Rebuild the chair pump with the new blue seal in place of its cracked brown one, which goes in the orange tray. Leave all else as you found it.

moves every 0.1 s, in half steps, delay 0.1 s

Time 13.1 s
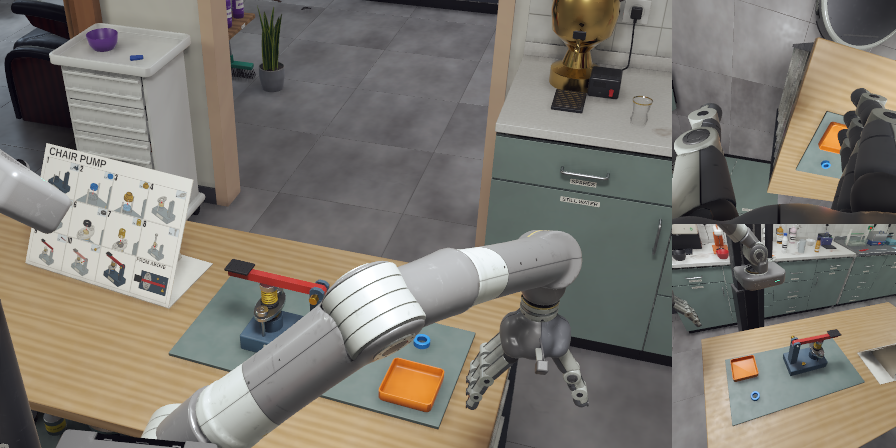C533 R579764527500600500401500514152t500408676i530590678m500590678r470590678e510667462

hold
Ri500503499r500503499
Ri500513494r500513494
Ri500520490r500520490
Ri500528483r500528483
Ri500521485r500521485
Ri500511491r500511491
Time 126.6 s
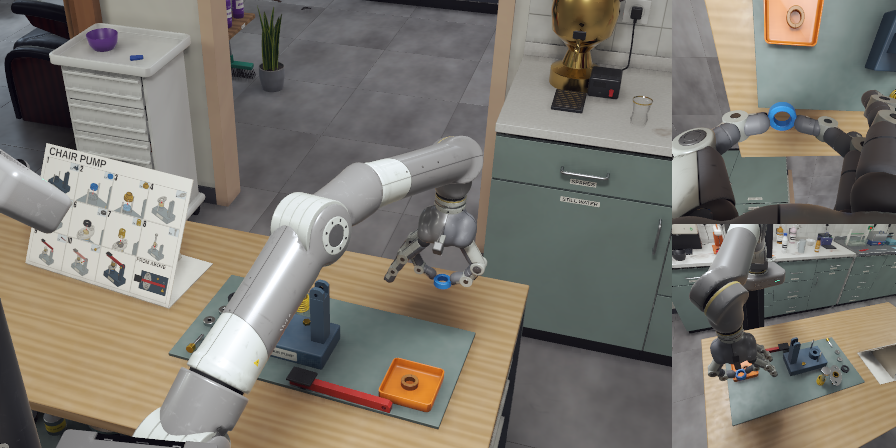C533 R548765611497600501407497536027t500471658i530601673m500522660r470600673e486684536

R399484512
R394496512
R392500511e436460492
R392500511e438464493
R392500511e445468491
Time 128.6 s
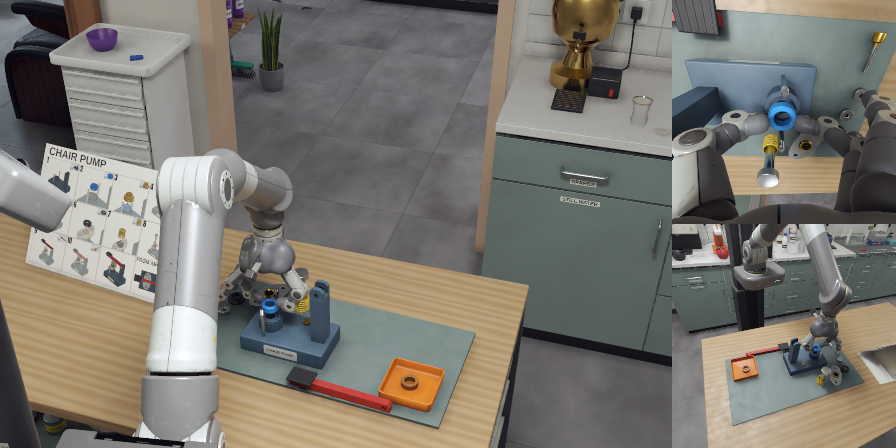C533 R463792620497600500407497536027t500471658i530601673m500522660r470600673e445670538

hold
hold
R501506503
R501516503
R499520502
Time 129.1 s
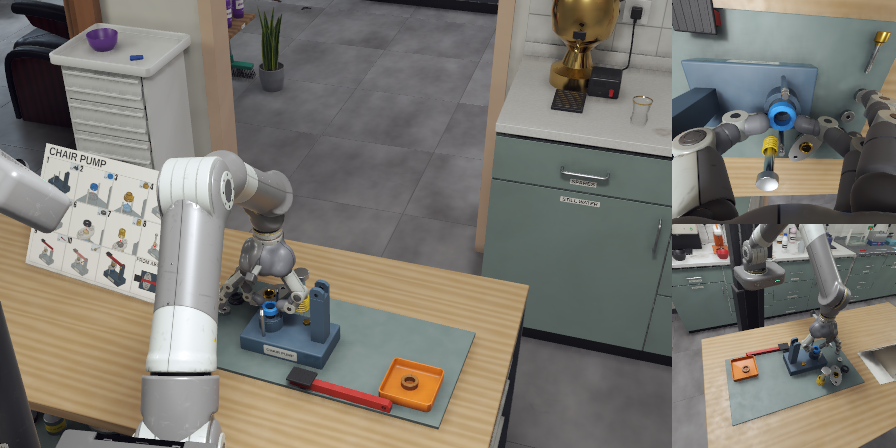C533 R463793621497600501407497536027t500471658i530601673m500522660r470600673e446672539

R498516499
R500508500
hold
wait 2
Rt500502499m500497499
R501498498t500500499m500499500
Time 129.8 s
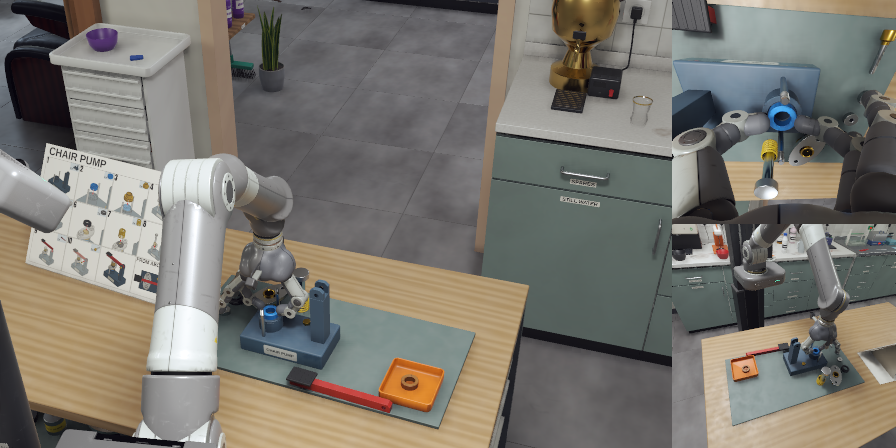C533 R462796621497600501407497536027t500471658i530601673m500522660r470600673e446672540

R500496500t500498500m500502500
R499490502t500497500m500503500
R499466508500504500500t500495500i500503498m500507500r500503498
R498440521500510500500t500496500i500513492m500507500r500512493
R495442545498522499500t500498500i500518489r500518489
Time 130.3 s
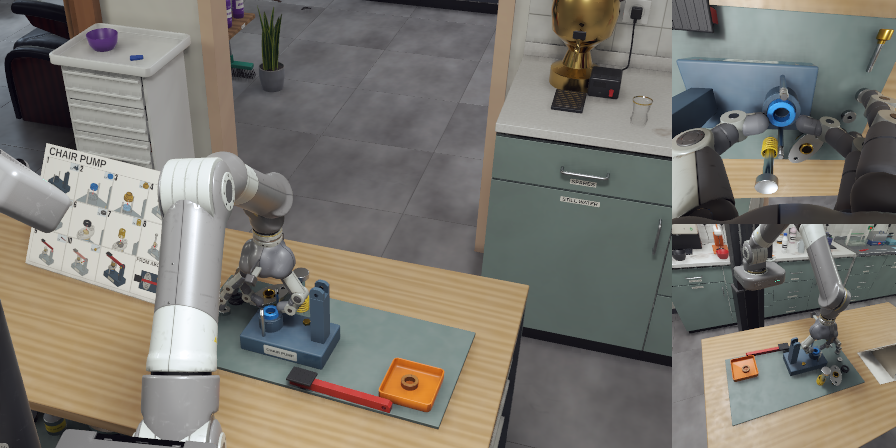C533 R462790622497600501408497538035t500468658i530602672m500527661r470601672e445671538

R492460568499532497500i500517488
R493486579499536497500i500511492r500510493
R493502579499536497500i500505496r500508494
R493520577498536499500i500503497r500506495
R492536574498534499500i500504496r500504496
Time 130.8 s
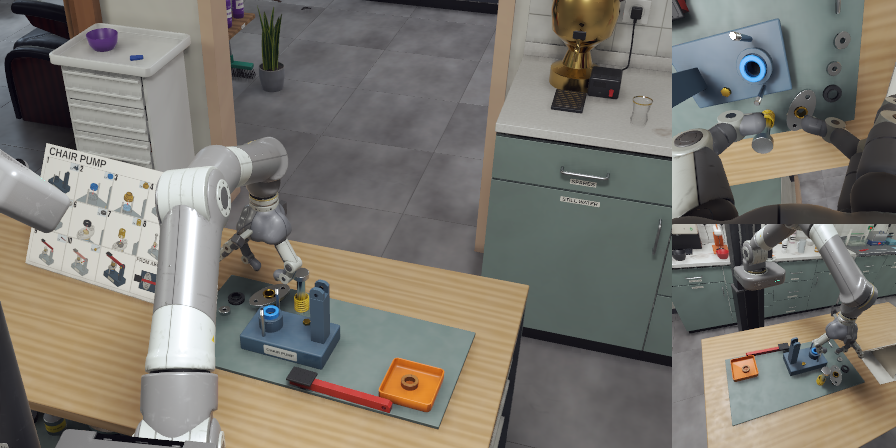C533 R461783639499600500422499562040t500467658i530620661m500531661r470620661e443682547

R495564561501526498500r500502498
R496582542501518498500
R501576520503510499500
R502560507
R500532500502500501500
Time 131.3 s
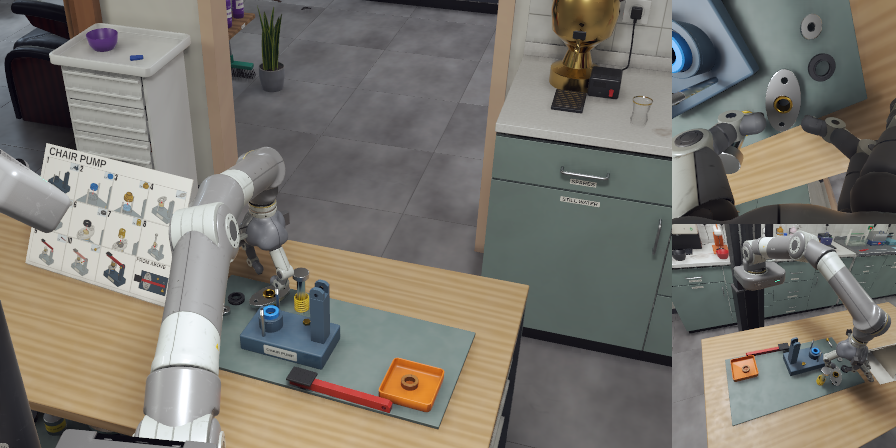C533 R459800653500600499437501578040t500467658i530624657m500531661r470625657e443706559

hold
hold
hold
R501512498t500506500m500494500
R503526499
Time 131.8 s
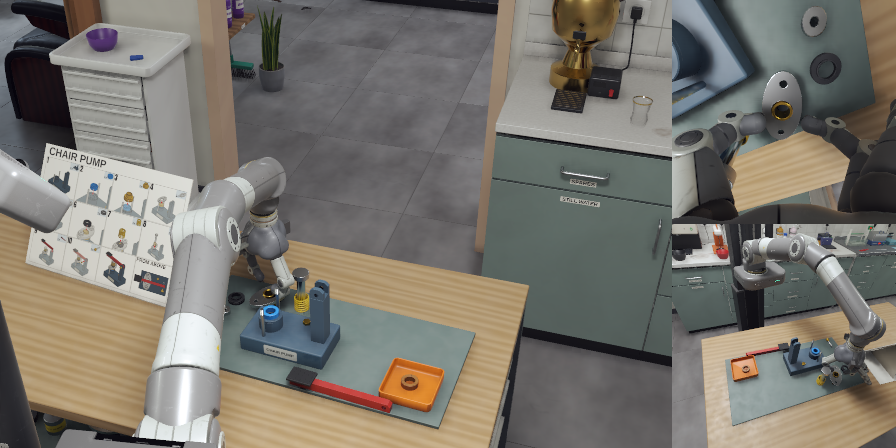C533 R459804653500600499437500578040t500467658i530624657m500530661r470625657e443708560

R502526501m500494500
R500516500t500503500m500494500
Rt500503500m500494500
R500502500m500494500
R500500500t500504499m500494499
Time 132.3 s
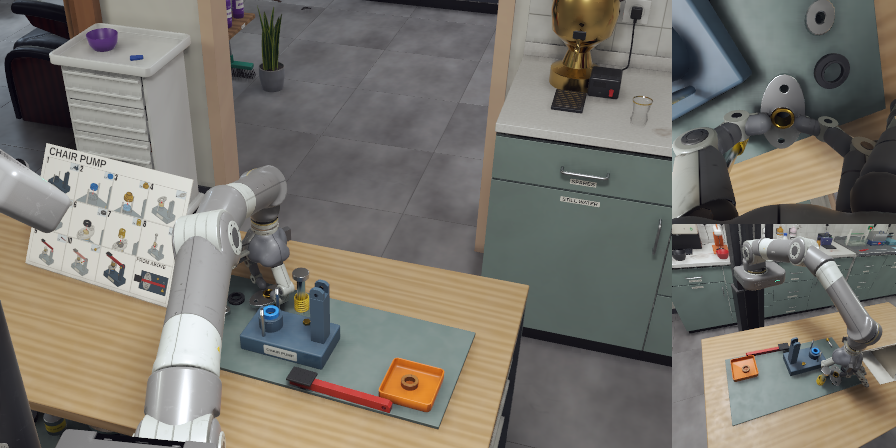C533 R459809653500600499437500578024t500473658i530624657m500521661r470625657e444710560

Rt500504499m500498499
Rt500499499
Rt500502498i500498502m500494497r500498502
Rt500505497i500494505m500488494r500494505
R500498500t500508496i500493506m500485492r500493506
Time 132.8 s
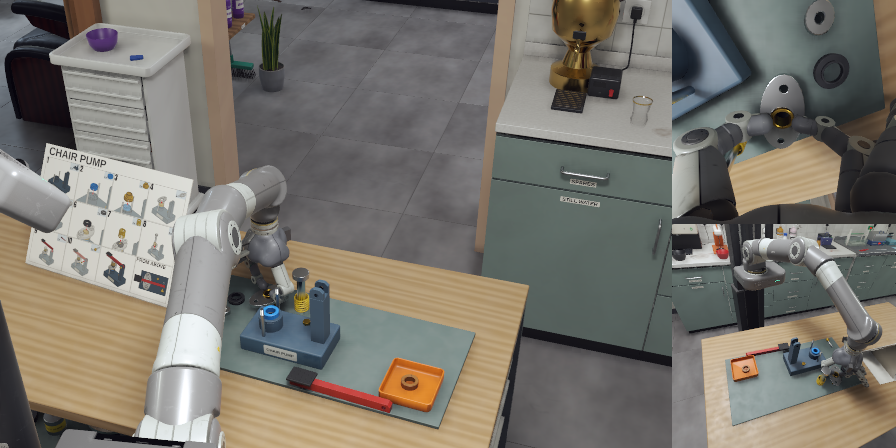C533 R459809653500600499437500578021t500475658i530622659m500519660r470623659e444710560

R500490500i500492506r500492506
R501478498t500509496i500492506r500492506
R501454498i500492506m500485493r500492506
R500432496i500492505r500492505e492466488
R502412484500492500500i500492505r500492505e489444479
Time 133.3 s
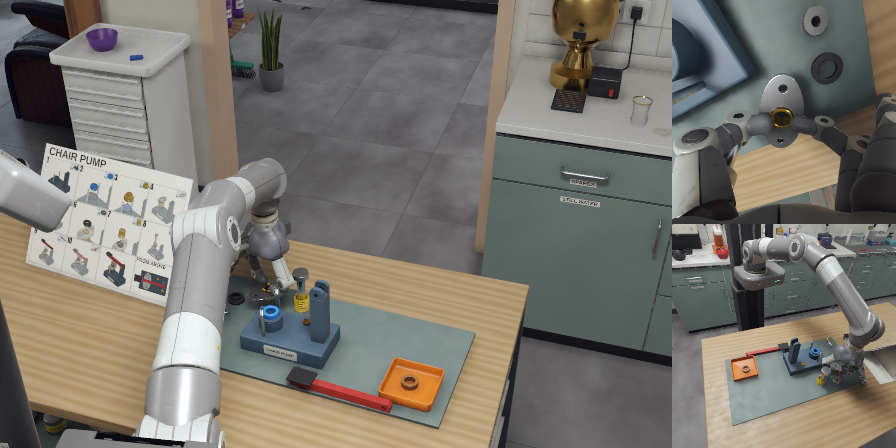C533 R459802653500600500437500578020t500475658i530611667m500518661r470612667e444707560

R502404467500484500500i500492505r500492505
R506414446500476500500i500492505r500492505
R508432432498470499500i500492504r500492504
R506448425498466499500i500494503r500493504
R505458422498464499500
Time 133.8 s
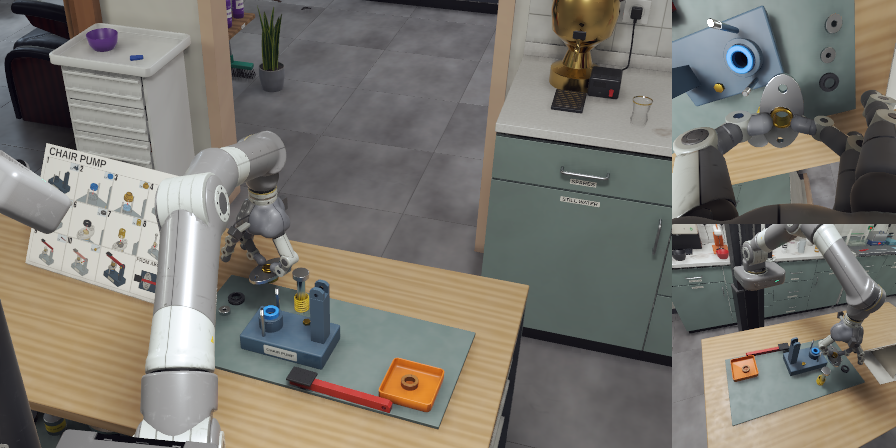C533 R461780638500600500420500561020t500474658i530598675m500518661r470599675e442680546

R508472419498464499500i500496502r500496502
R508488426498466499500
R506518446497474501500
R504538467497484501500
R501530486
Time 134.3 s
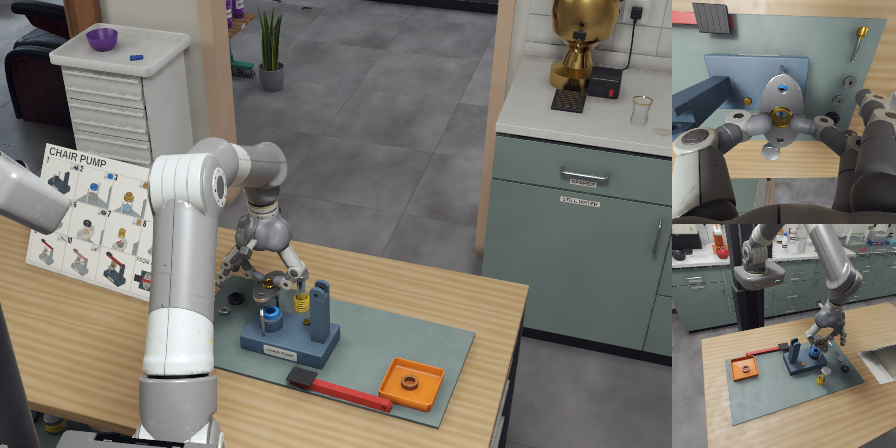C533 R463781621500600500407500537020t500474658i530595676m500518661r470594677e444667535

R500508496
hold
hold
hold
hold
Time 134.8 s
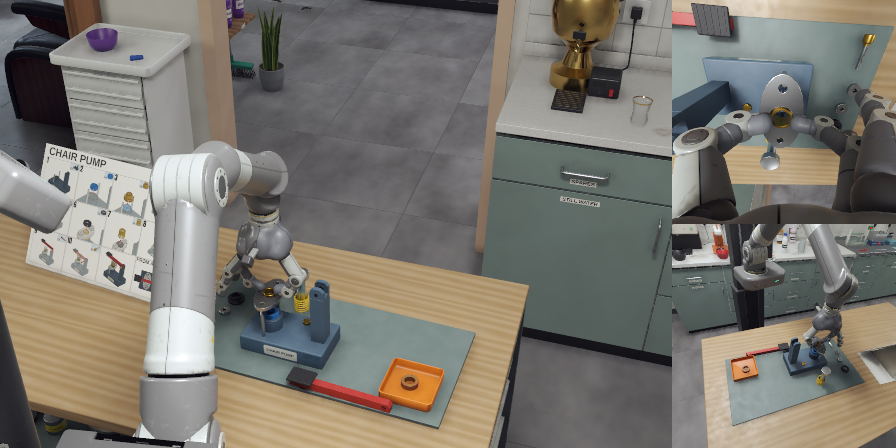C533 R463782621500600499407500536020t500474658i530595677m500518661r470594677e444668535

R498506499
R498514499500498500500
R498522499
R498524499
R500520500
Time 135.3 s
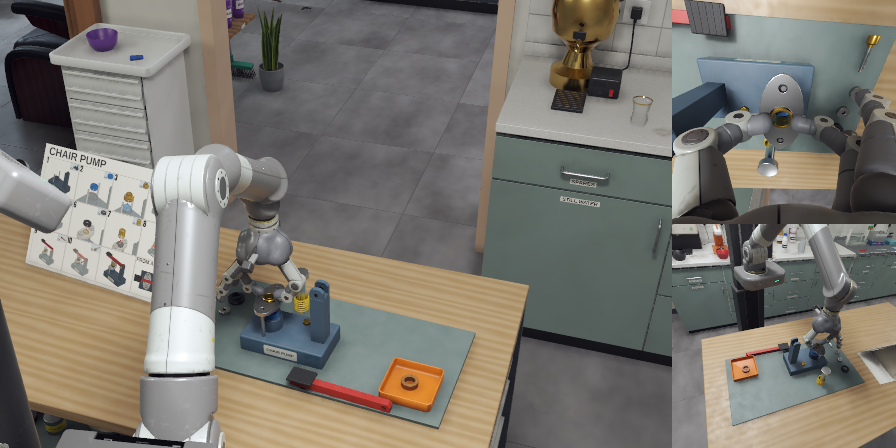C533 R462787620500600499407500535020t500474658i530595677m500518661r470594677e444670537

R500514500
R501508498
hold
hold
Rt500505497m500492496
R500498500t500500501m500499500
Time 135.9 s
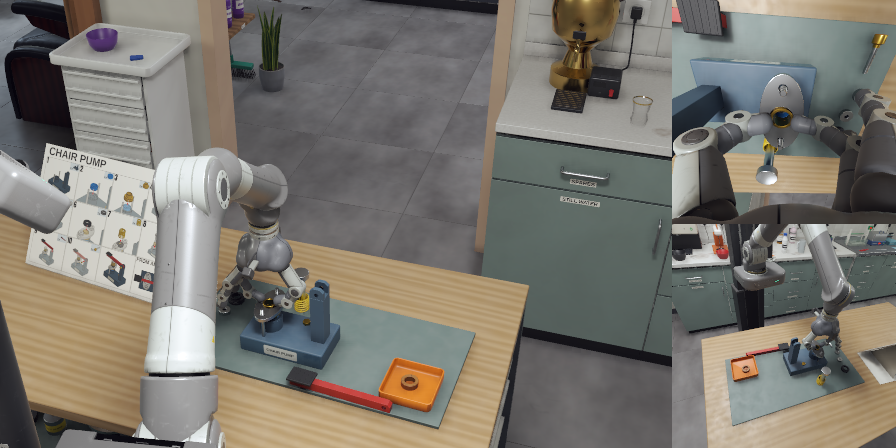C533 R462789620500600499407500536020t500475658i530595677m500518661r470594677e444670538

R500496500t500498500m500502500
R497492501t500497500m500503500
R483478506502496501500t500495500i500502499m500506500r500502499
R465468512502490501500t500490500i500516491m500513499r500516491
R440480521499482502500t500494499i500519489m500511499r500520488e477504504
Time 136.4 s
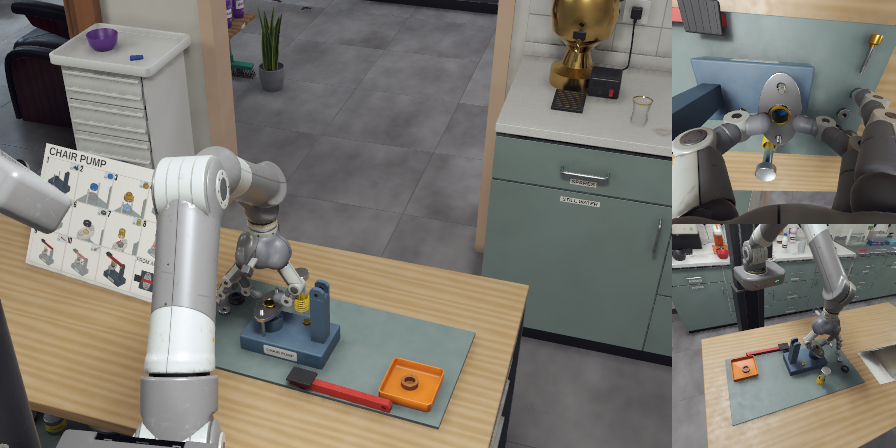C533 R460786622500600500406500533028t500471659i530596676m500523661r470596676e443669536

R420502529499478504500i500519488m500507499r500519488e472516517
R414518533500476504500i500515489r500514490e475524520
R415526531501476503500i500511491r500510492
R422536527501478503500i500507494r500508494
R430550526501480503500i500504497
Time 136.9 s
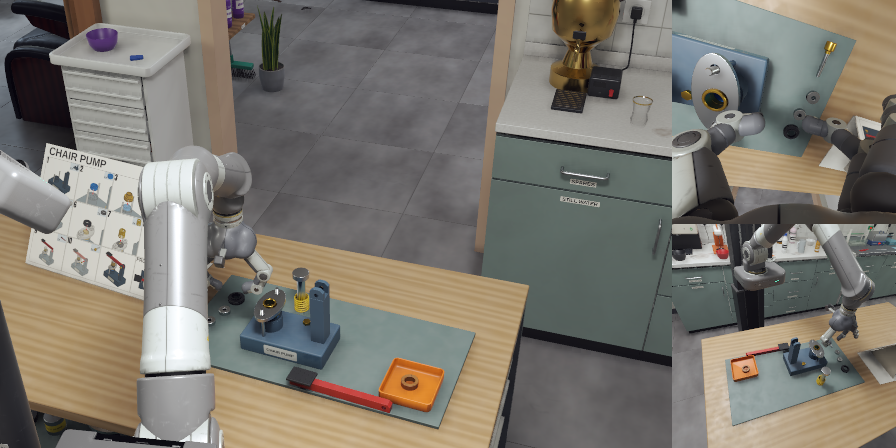C533 R438789629497600500401497513042t500466657i530621659m500531660r470621660e436676542

R449568521501484503500
R465576512503490503500
R485568505
R497550501
R501526498
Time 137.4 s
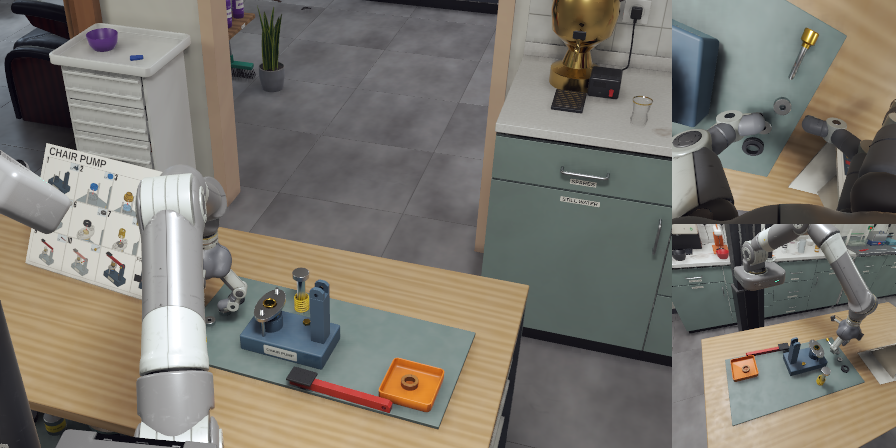C533 R427807633496600500400496502042t500466657i530624657m500532660r470625657e433686549

R501508498
hold
hold
R500516500t500505500m500496500
R500530500t500506500m500495500
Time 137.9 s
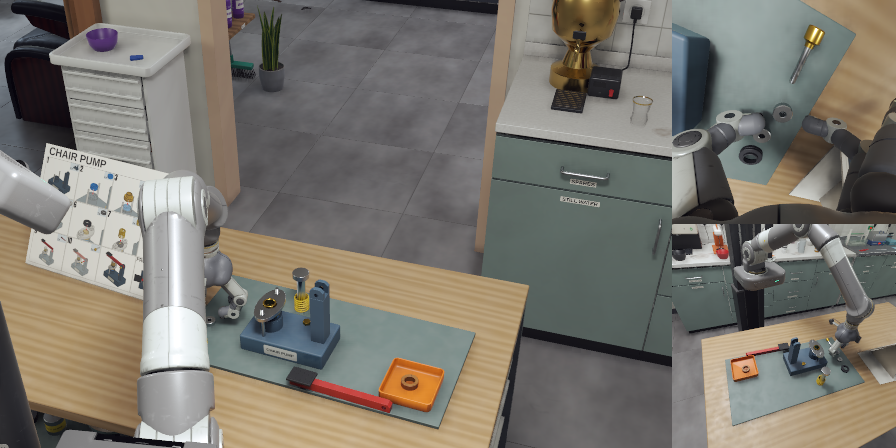C533 R427809633495600500400495503042t500466658i530624657m500531660r470625657e434687550

R500530500m500495500
R500518500t500504500m500495500
R500508500m500495500
Rt500503500m500495500
R500502500m500495500
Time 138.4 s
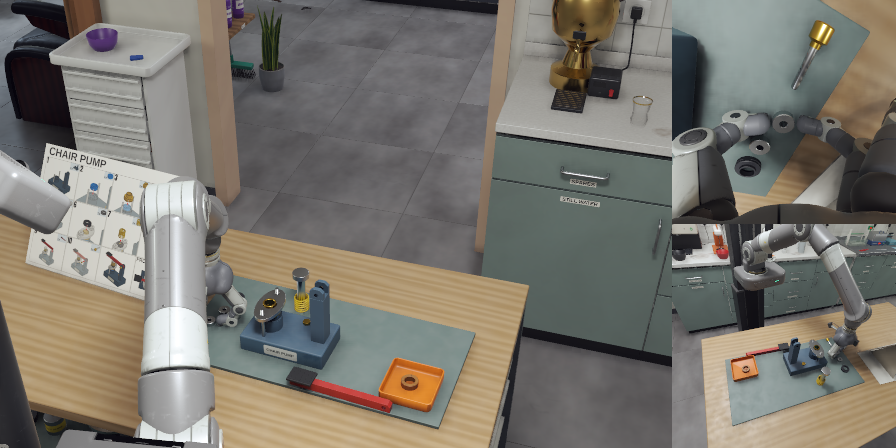C533 R427814633495600500400495503029t500472657i530624657m500524660r470625657e434690551

Rt500503500m500495500
Rt500504500m500495500
Rt500504500m500499500
Rt500501500m500498499
R498500499t500502499i500496503m500495497r500496503
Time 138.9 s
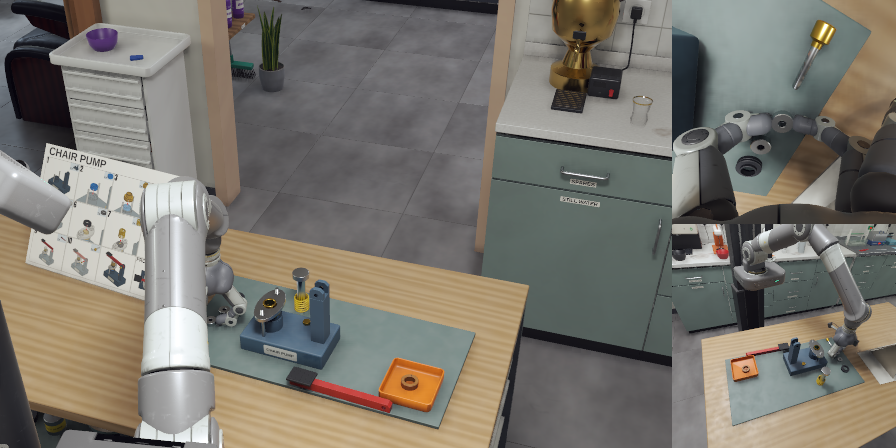C533 R428814633496600500400495503022t500474658i530624657m500520661r470625657e434690551

R498492499i500492506r500492507
R498480499t500503499i500493506m500494498r500492506
R501456498i500492506r500492506
R505432498500502500500i500492506r500492506
R518416488498508499500i500492505r500492505
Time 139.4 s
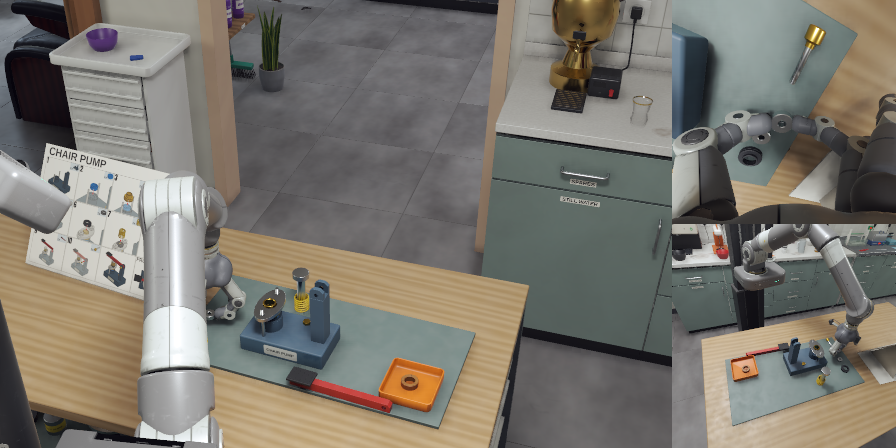C533 R427808633495600501400495503021t500474658i530615665m500518660r470614665e434687550

R533412476497516501500i500492505r500492505e505444461
R552424467499526502500i500493504
R564440459500534500500i500493504r500494503
R570456453498536499500
R570466453498536499500i500496502r500495503
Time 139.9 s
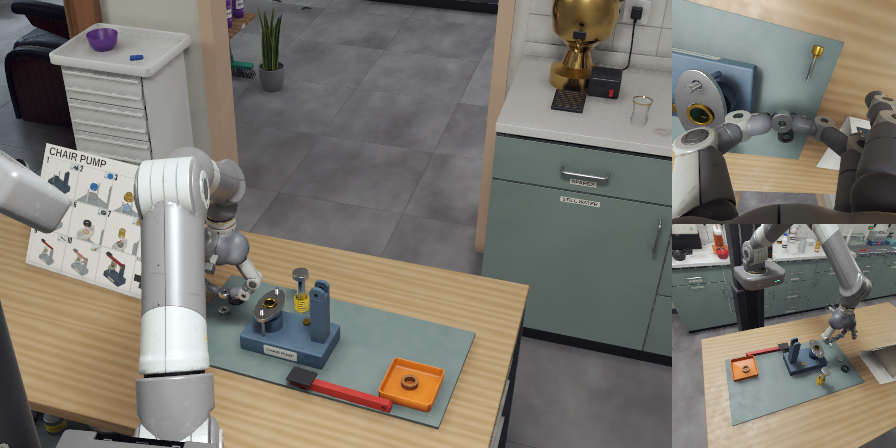C533 R442786623495600502404495528021t500474658i530603672m500518660r470603672e438669536

R572472453498536499500
R567478456498534499500
R556498462498530499500
R541518473498522499500
R522516487500510500500
